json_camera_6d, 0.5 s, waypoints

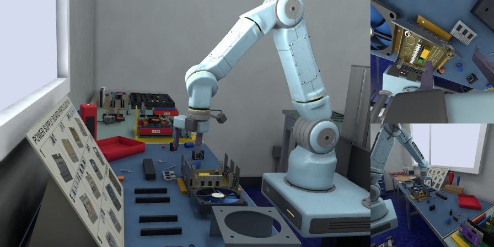R 32 74 1065, -7 98 21, -77 -18 61, 72. Base. Camera 411, 6 -98 -21
{"arm": {"position": [0.032, 0.074, 1.065], "rotation": [-0.633, 0.120, -0.765, -0.771, -0.185, 0.609], "gripper": 0.072}, "base": [0.000, 0.000, 0.000]}

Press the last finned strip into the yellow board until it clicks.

{"arm": {"position": [-0.010, 0.073, 1.075], "rotation": [-0.900, 0.036, -0.434, -0.431, -0.215, 0.877], "gripper": 0.072}, "base": [0.000, 0.000, 0.000]}
